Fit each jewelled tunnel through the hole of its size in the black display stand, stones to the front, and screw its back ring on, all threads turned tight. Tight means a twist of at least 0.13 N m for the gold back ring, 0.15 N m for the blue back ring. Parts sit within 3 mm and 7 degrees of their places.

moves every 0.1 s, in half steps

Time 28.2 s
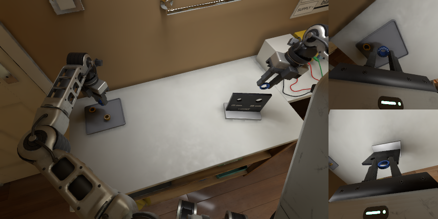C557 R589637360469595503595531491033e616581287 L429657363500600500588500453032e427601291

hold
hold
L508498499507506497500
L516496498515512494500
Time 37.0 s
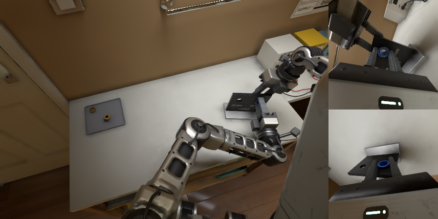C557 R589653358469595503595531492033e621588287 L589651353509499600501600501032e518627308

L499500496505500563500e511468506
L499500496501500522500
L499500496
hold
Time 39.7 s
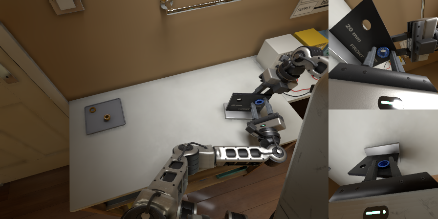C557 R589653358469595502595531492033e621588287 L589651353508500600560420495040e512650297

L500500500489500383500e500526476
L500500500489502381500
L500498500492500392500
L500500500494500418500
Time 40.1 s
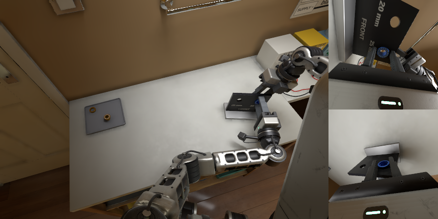C557 R589653358469595502595531492033e621588287 L589651353508500600481402502040e513656291

L500500500496500447500
L500500500498500471500
L500498498500500488460
R498500498
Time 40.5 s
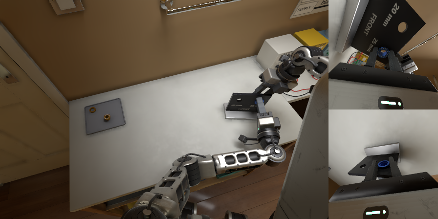C557 R589653358469595502595531492033e621588287 L589651353509500600463407503032e513657289

hold
L502500500500500500500
L502500500502500516500
L500500500505500559500e497484520
L500500500508500598500
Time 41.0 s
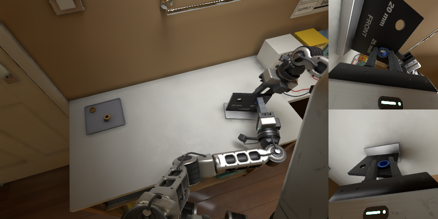C557 R589653358470595502595531492033e621588287 L589651353508500600481402501032e513656290

L500500500510500611500
L500500500510500613500
L500500500510500613500e500470530
L500500500510500613500
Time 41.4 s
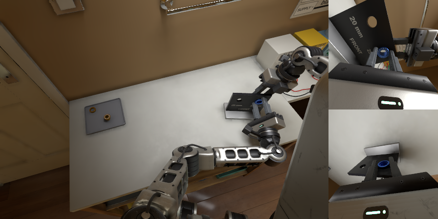C557 R589653358469595502595531492033e621588287 L589651353509500600561421495032e512650296

L500500500510500611500
L500500500510500611500
L500502500510500613500
L500502500510500613500
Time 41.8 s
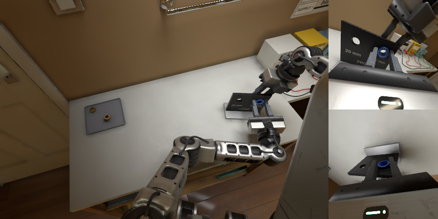C557 R589653358469595502595531492033e621588287 L589651353509500600599493491032e513644302

L500502500510500613500e509458524
L500502500510498611500
L498500500510498611500
L498500500510500613500
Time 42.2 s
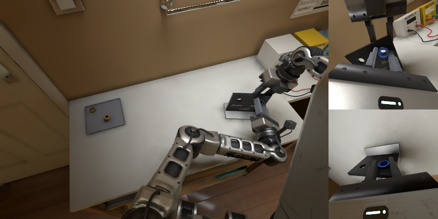C557 R589653358469595502595531492033e621588287 L589651353509500600571570494032e515635306

L498500500510500613500
L498500500510500611500
L500500500510500611500
L498500500508498594500
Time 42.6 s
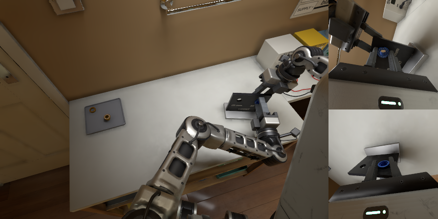C557 R589653358469595502595531492033e621588287 L589651353509500600495600500032e518626309

R500500498500500500500 L498500500505498551500e514474502
L498500500502500514500
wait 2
L500500500500500500500
hold
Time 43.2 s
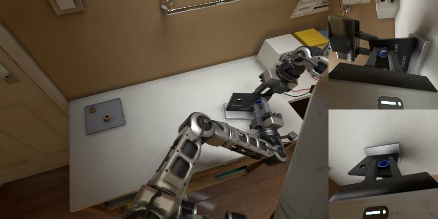C557 R589653358469595502595531492033e621588287 L589651353509500600472596503032e519622309

hold
hold
R498500498 L500500500500500498510
L500500500500500498509
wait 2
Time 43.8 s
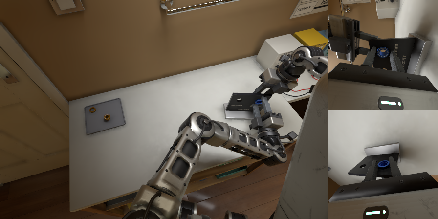C557 R589653358469595503595531492033e621588287 L589652353509500600472596503041e519622309

L500498500500500488500
L500498500496500445500
L500500500492500404500
L500500500489500385500
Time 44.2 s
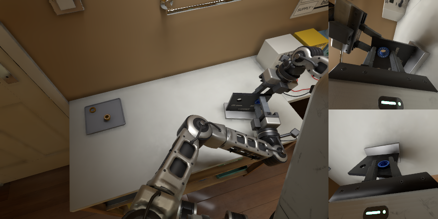C557 R589653358469595503595531492033e621588287 L589652353508500600510599499041e518627308

L500498500489500381500
L500500500491500381500
L500500500491500381500
L500498500491500381500
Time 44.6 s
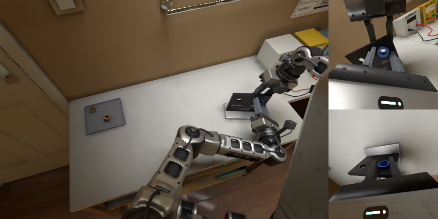C557 R589653358469595503595531492033e621588287 L589652353509500600584554493041e514637305

L500498500491500381500
L500500500489500383500e493534481
L500500500489500383500
L500498500491500381500
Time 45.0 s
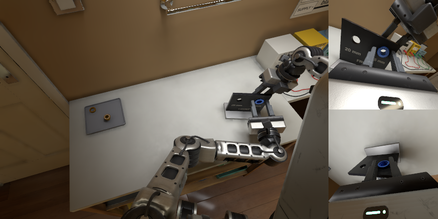C557 R589653358469595503595531492033e621588287 L589652353509501600594468492041e513645300

L500498500491500381500
L498500500491500381500
L500500500489500381500e500526476
L502500498489502381500
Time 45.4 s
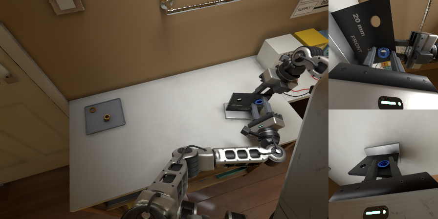C557 R589653358469595503595531492033e621588287 L589652353508500600534406497041e512653294

L502498498490500387500
L500500500493500414500
L500500500496500443500
L500500500497500467500
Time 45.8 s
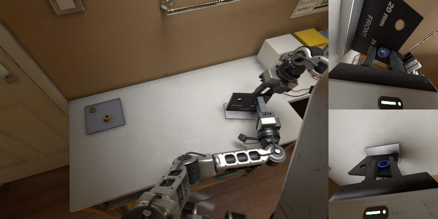C557 R589653358469595503595531492033e621588287 L589651353509500600469405502041e513657289

L500500500498500484460
hold
hold
hold
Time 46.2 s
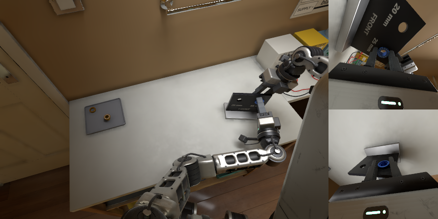C557 R589653358469595503595531492033e621588287 L589651353509500600462408503032e513657289

L500500500501500510500
L500500500505500551500e497486518
L500500500509500592500
L500500498510500609500
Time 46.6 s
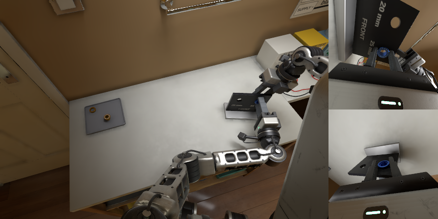C557 R589653358469595503595531492033e621588287 L589651353508500600498400500032e513655292

L500500498510500613500
L500500500510500613500e498470530
L500500500510500613500
L500500500510500613500
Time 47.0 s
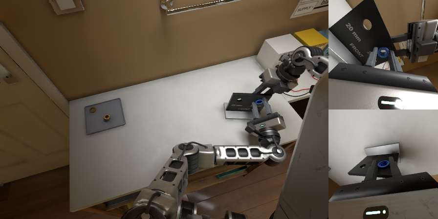C557 R589653358469595503595531492033e621588287 L589651353508500600573432494032e512649298

L500502500510500611500
L500502500510500611500
L500502500510500613500e504462525
L500502500510500613500
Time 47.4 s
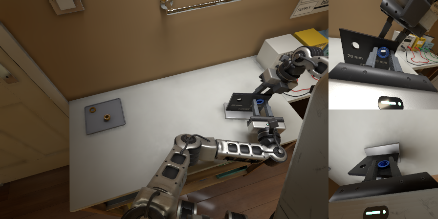C557 R589653358469595503595531492033e621588287 L589651353509499600599510491032e513642303

L498502500510500613500
L498502500510500613500
L498500500508500610500
L498500500508498610500
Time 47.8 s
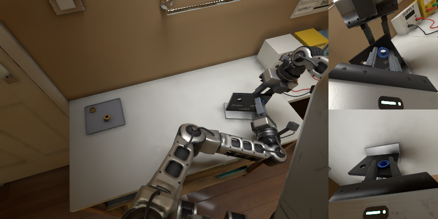C557 R589653358469595503595531491033e621588287 L589651353509500600558581495032e515633307

L498500500510498613500
L498500500510500613500
L498500500509500600500e521452507
L498500500505500559500
